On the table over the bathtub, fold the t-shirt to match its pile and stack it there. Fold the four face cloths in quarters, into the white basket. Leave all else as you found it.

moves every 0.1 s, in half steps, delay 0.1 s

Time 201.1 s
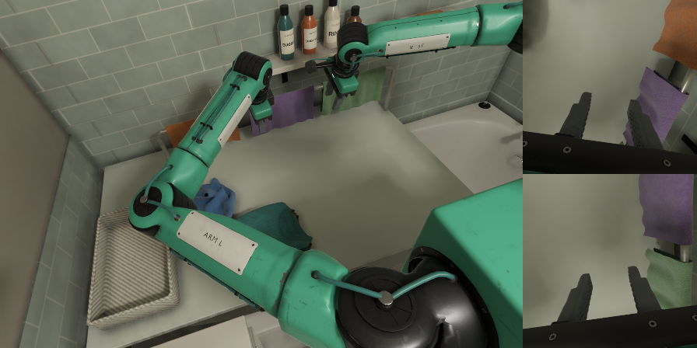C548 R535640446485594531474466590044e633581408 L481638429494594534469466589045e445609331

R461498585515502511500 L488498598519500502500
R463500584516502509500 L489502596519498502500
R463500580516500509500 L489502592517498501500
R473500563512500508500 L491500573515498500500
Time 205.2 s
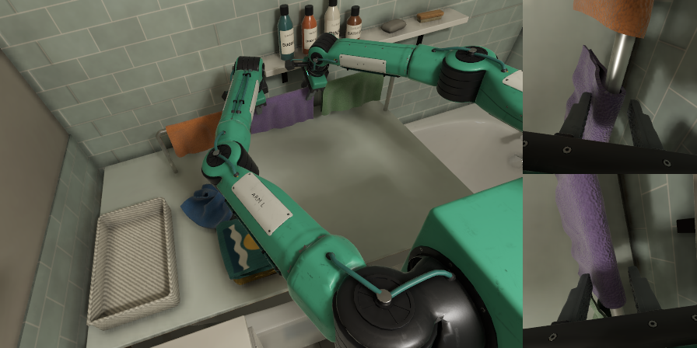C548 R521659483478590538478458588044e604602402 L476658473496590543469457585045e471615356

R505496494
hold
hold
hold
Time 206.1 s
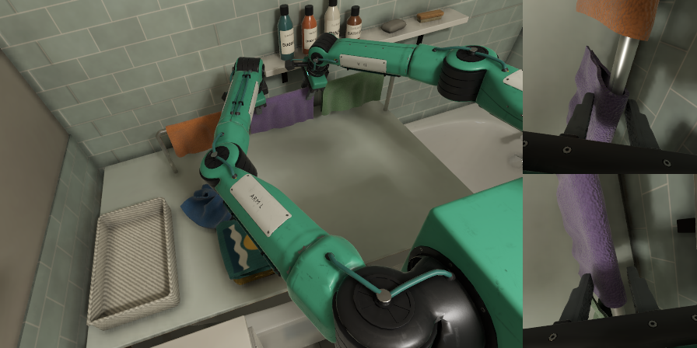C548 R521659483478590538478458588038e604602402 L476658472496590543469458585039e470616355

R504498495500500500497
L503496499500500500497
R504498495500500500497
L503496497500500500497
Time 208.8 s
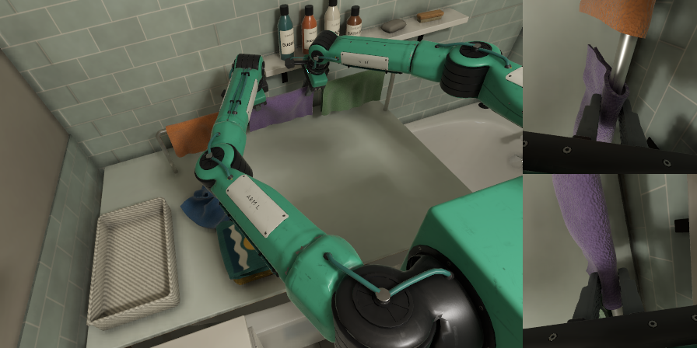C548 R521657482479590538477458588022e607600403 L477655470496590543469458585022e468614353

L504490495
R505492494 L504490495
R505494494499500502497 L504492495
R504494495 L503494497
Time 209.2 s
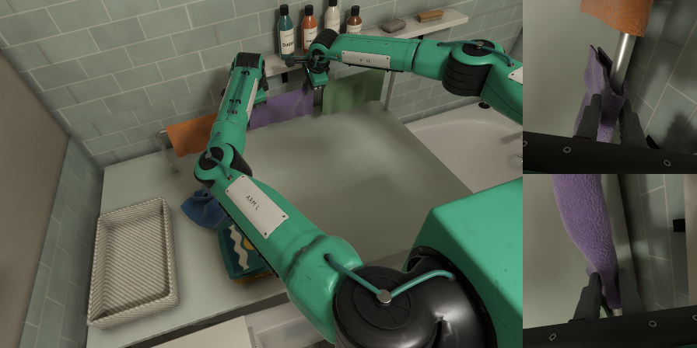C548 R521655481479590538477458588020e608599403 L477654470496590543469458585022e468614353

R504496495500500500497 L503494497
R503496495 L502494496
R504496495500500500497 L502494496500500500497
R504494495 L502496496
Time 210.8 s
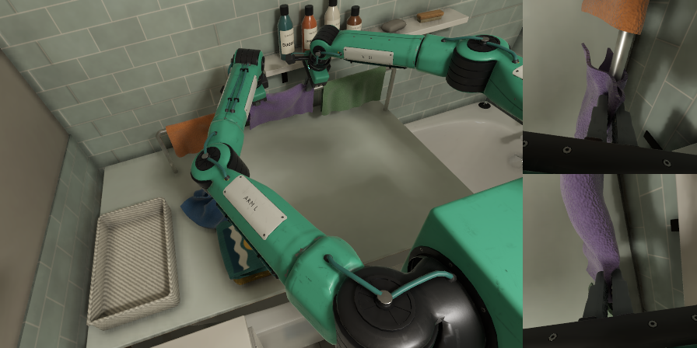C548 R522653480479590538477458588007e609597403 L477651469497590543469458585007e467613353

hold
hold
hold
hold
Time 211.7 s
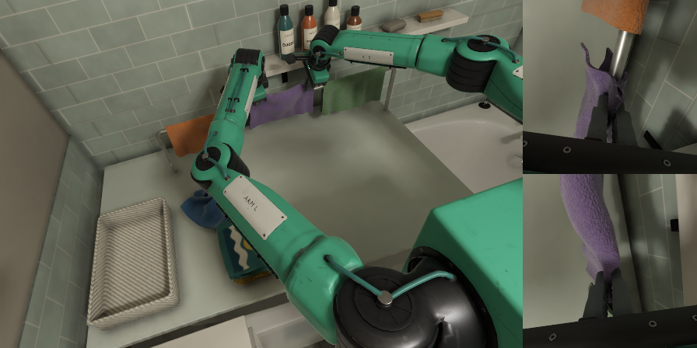C548 R522653480479590538477458588007e609597403 L477651469497590543469458585007e467613353

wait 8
R506482492 L505482494
R507462485 L506462487
R508440482 L508440482500498500500
R510430478 L509426480e496462500
R510424478 L509420480
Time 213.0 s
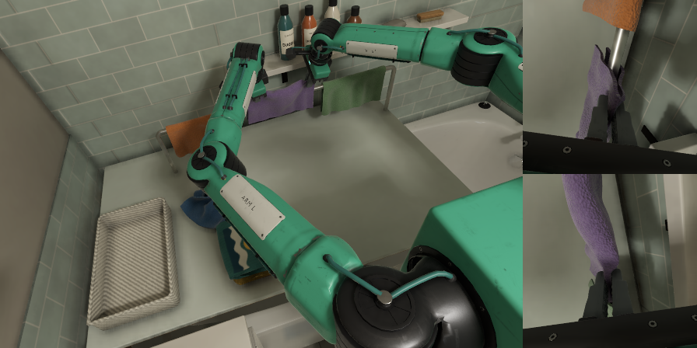C548 R522642477479590538477458588006e613590404 L478640466496590543468458585006e464608351

R508424482 L508420482
R507428479 L510428478
R513436473 L513436471
R526464457 L527462455
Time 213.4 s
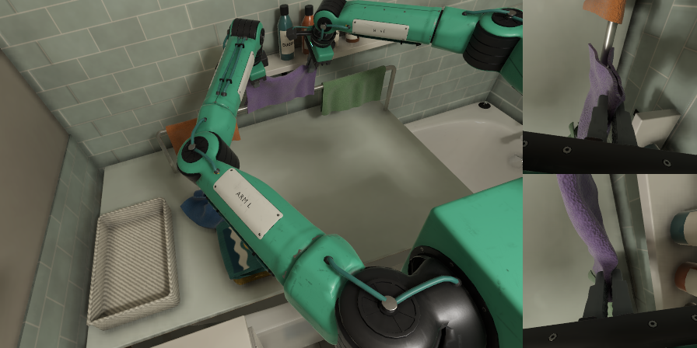C548 R524627473479590538477458588006e617582404 L480625461496590543468458585006e462601350

R542494447e565480512 L542492442
R552512449 L551512442
R556522455 L557522452
R556538473 L558536469
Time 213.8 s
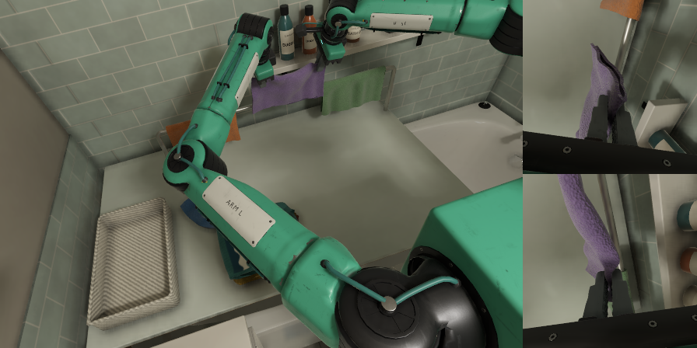C548 R532627463479590538477457588006e633578407 L488625451496590544469457585006e456605344

R554550487 L556550484e506520505
R550558497 L552558493e514524513
R548562500 L548560496e517534512
R544564500 L545562499e516534509
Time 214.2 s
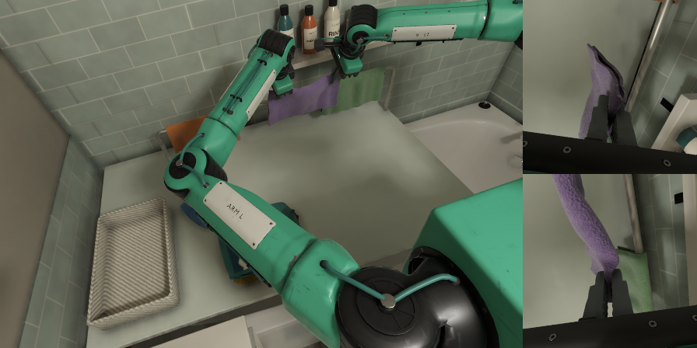C548 R543639461479590538477458588006e645583409 L499636448496590543468458585006e457610345

R539564500 L540564499
R534568498 L535566496
R529568498 L531570494
R526570496504500502500 L528570493504500502500
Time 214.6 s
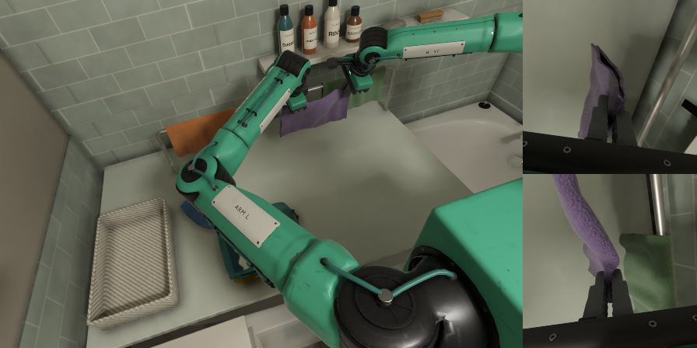C548 R551653461478590538477458588006e651590410 L508651448496590543468458585006e460618346

R523572493507500503500 L521570492505500503500
R519572491509500504500 L518572490508500502500
R513568491510502502500 L516568490510500502500
R508556493508502502500 L509556491508498502500
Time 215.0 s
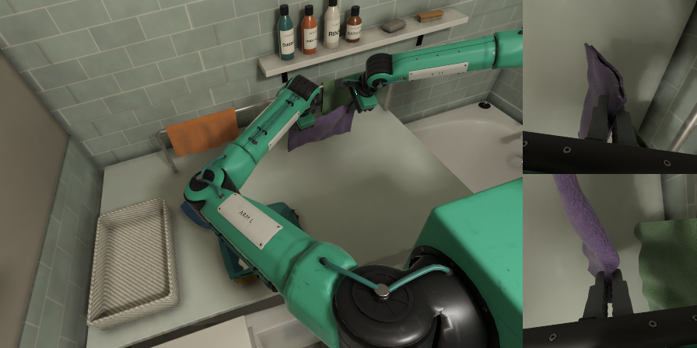C548 R556669460477588542478453586006e655598410 L512667446495588547469454583006e461627344

R504538495 L504538495506498501500
R504518495502500501500 L502518496504500502500
hold
hold
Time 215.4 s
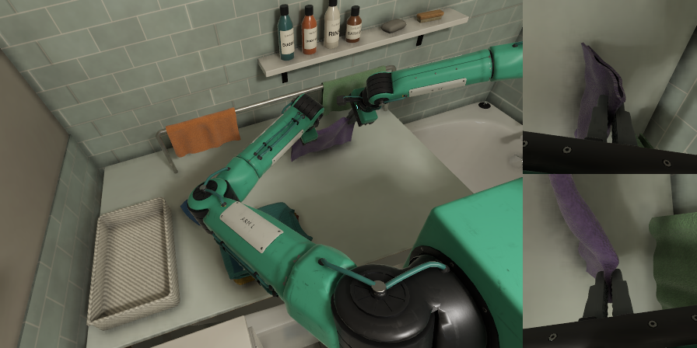C548 R556677459476586545479450584006e656601410 L513674446493586551469450581006e461630343

hold
hold
hold
R498498499
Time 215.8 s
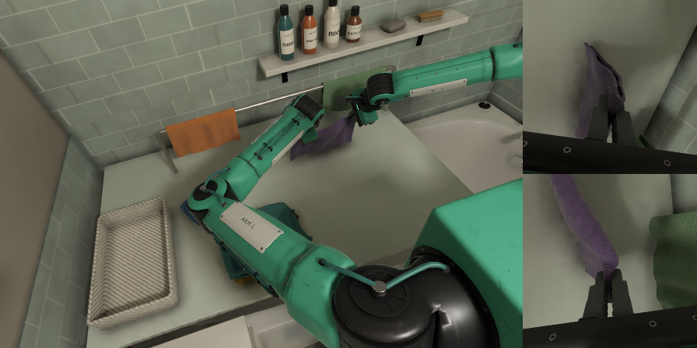C548 R556677459476586545479450584006e656601410 L513674446493586550469450581006e461630343

R497498501 L498498499
R498498499
hold
hold
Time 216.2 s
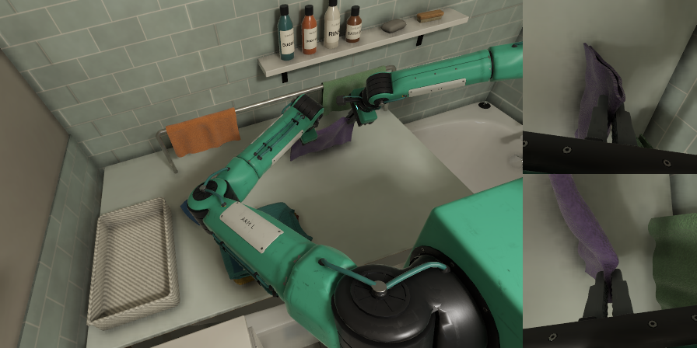C548 R556677460476586545479450584006e655601410 L512674446493586550469450581006e461630343

hold
hold
hold
hold
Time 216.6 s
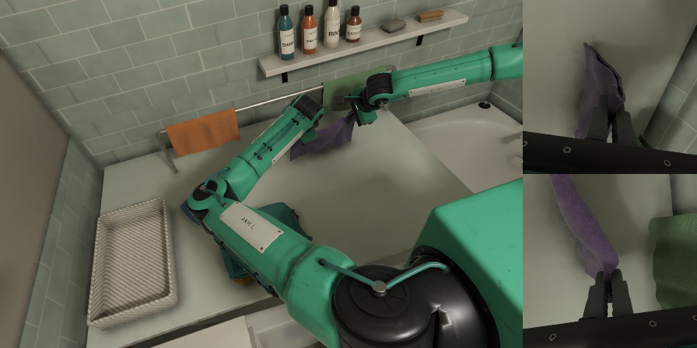C548 R556677460476586545479450584006e655601410 L512674446493586550469450581006e461630343

hold
hold
hold
hold
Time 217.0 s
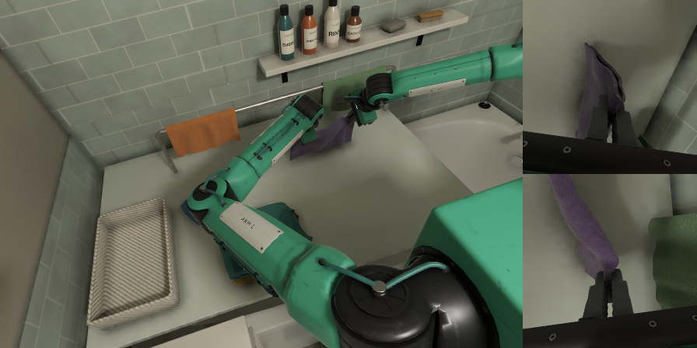C548 R556677460476586545479450584006e655601410 L512674446493586550469450581006e461630343

R502506490504500502500 L505504489502500501500
R507514481505500503500 L509514480504500500500e494506493
R511522472507500503500e504510500 L509522471508500502500
R511528466508502502500 L511526466510498502500
R511530461508502502500 L514528460508498502500
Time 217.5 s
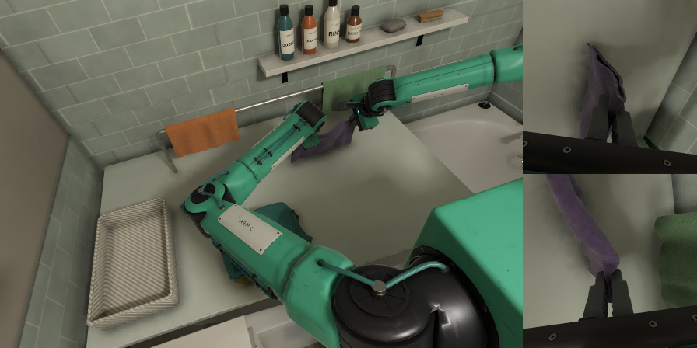C548 R557680455475584549480446582006e658603410 L514678442493584554470447579006e458632339

R512530459509500504500 L514528460507500503500
R514530460509500504500 L511528461507500503500
R514530460508502502500 L514528460508500502500
R513530462508502502500 L514528460508500502500
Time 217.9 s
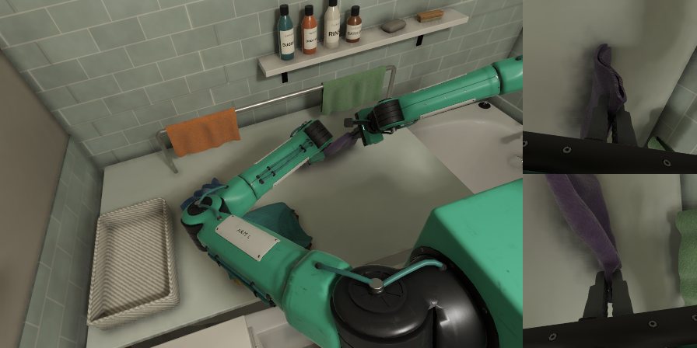C548 R560688446474580555482440578006e661608409 L517685432491580559470441575006e456637334

R511530461508500502500 L513530462507498503500
R512532464507500503500 L512532464509498504500
R513534466507502503500 L511534466510500502500
R512536468508502502500 L511536466508500502500
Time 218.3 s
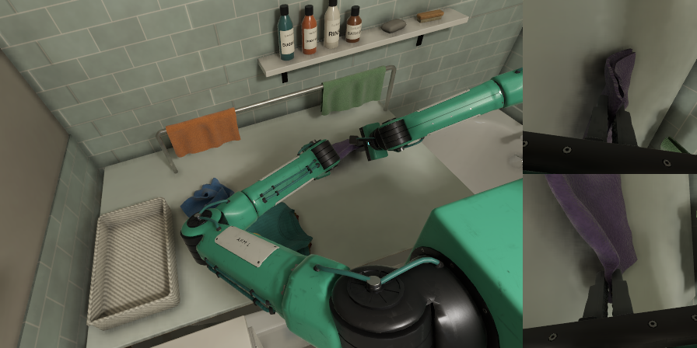C548 R563695438473576559484436575006e663615408 L519693425489576564471436571006e455643329

R509536467508500502500e500528496 L511534466505498503500
R508528473 L509526471
R507518481 L507518481502500501500
R505508489 L503508488
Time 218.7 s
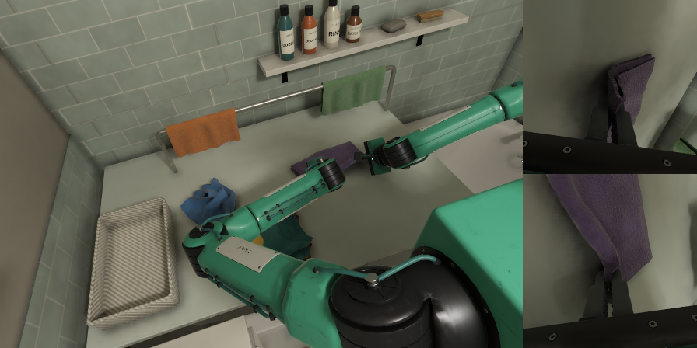C548 R564701433472573562485433573006e663620407 L521699419487574566471434569006e455648326

R503502495 L503502495
R501498498
hold
R500496500500500500512 L501498498500500500512
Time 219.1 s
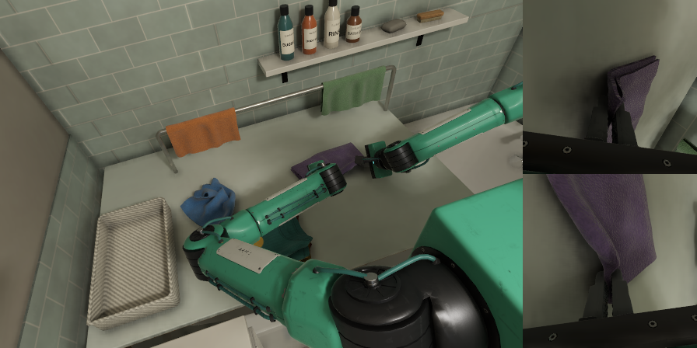C548 R564702432472574562485433573006e663621407 L521700419487574566471433569006e455648326

hold
R501498498
hold
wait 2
R507482485 L502482486
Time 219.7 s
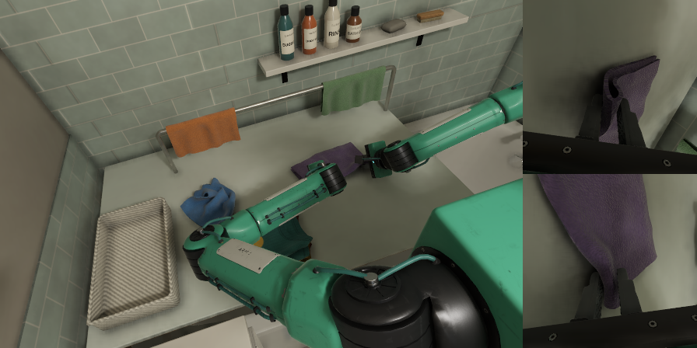C548 R564702432472574562485433573018e663621407 L521700419487574566471434569018e455648326

R513466473 L506466472500498500500
R515456476498500499500 L505456474495490497500
R517456488496500498504 L503454484487480494504e506482525
R517460501494500499500 L503458495484474492500
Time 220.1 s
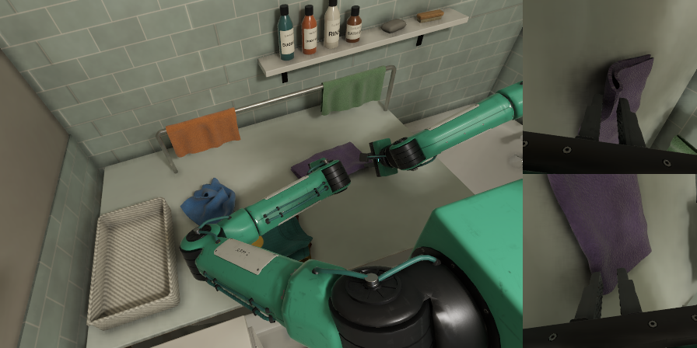C548 R568693429473575560484435574022e667616407 L522690414483578560462439569023e454645327

R521468507494500499500 L505464498482472492506
R524474509495498497500 L505468498480470491500
R527476508493498497505e523468497 L505470498480468491500
R529476509493500497500 L505476498482468492500
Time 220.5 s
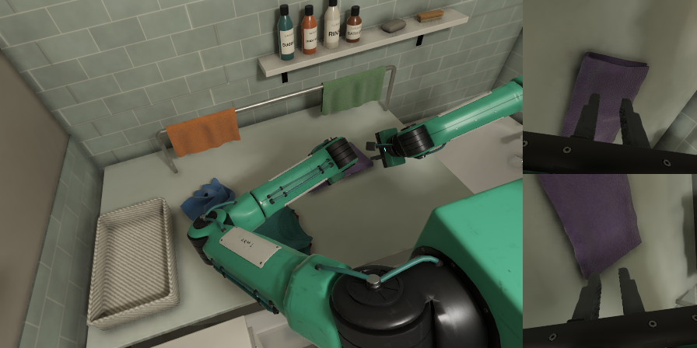C548 R572688431473578557483438577027e673610406 L523685414478586546445450567025e460644334

R528476511494500499500 L504480500482470492504
R527478513494500499500 L504484500483470490500
R527478513495500497504 L504488500483470490503
R527474513495500497500 L504494500487468490500
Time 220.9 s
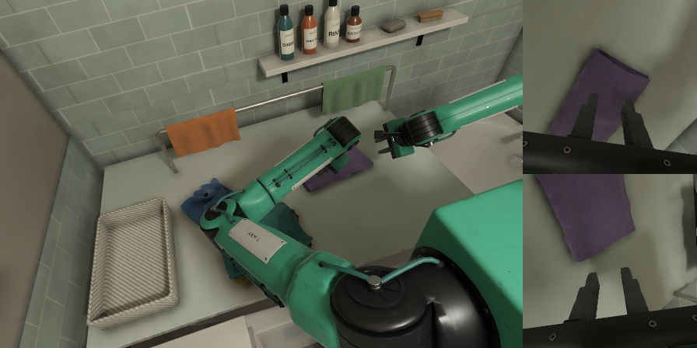C548 R579683434475581553482443580031e679605404 L524681414476594526425465557032e466644340

R525472512495500497500 L506496501492466490500
R524472515495500497500 L507500503494466489500
R521474516493498497505 L510498507496466489505
R521474521494498499500e514474493 L510498511497466488500e522502514
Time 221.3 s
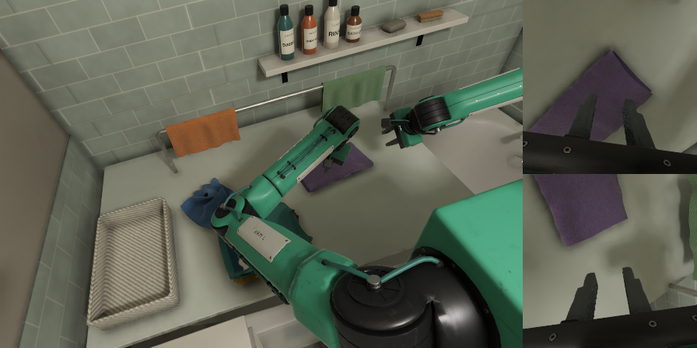C548 R584677438476584548480447582036e685600402 L526681416479596516410474537037e471647343

R520472523494500499500 L512500512495466487500e518492517
R520472524495500497500 L513500515497466488500e518494517
R521472527495500497504 L514498517497468488505e519494520
R520472529495500497500 L515498520497466488500e524496520
